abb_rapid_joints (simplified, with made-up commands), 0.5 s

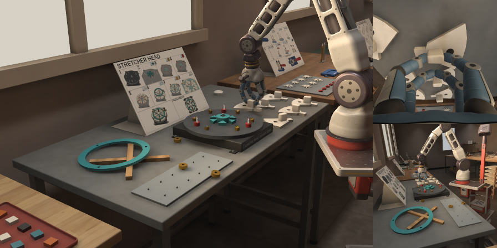R joints 40 20 123 -16 37 9, 611 -317 66, -9 -14 -99, 81 -59 1, 27, tips 18 -20 147, 18 23 147, -18 5 142, -18 -6 142. Torso joints 373. Base. Camera 771 1427 584, 7 -94 -34, -100 -7 -2
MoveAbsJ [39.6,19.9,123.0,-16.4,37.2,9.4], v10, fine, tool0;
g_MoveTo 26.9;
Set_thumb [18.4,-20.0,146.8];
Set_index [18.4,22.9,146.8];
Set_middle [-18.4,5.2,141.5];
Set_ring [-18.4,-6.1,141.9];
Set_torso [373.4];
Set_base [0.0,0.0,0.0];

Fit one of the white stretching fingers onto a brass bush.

MoveAbsJ [35.4,15.0,118.7,-13.5,47.7,15.3], v150, fine, tool0;
g_MoveTo 12.0;
Set_thumb [18.4,-3.0,139.8];
Set_index [18.4,-3.1,136.8];
Set_middle [-18.4,-1.8,137.6];
Set_ring [-18.4,1.9,137.9];
Set_base [0.1,0.1,0.0];
